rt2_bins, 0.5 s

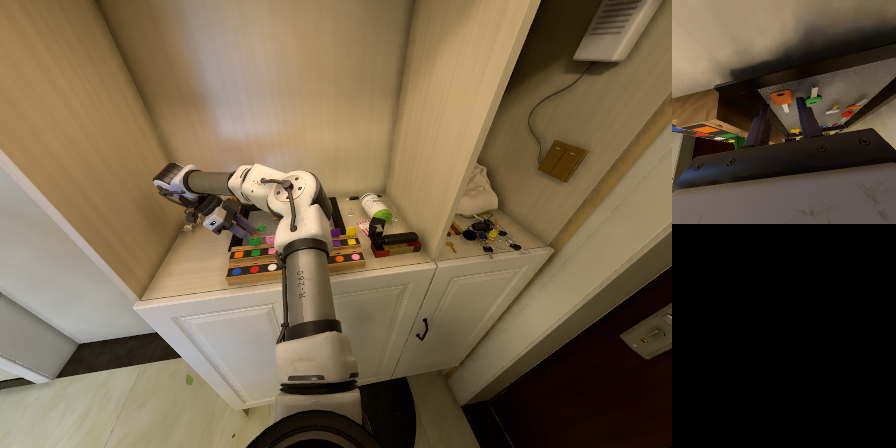R 800 123 30, -3 -58 -81, 100 -5 0, 34. Base. Head -12 38. Camera 255 -18 457, 77 -17 -61, -21 -98 0

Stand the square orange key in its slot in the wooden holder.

0 128 128 124 128 128 130 255 128 128 128 128 128
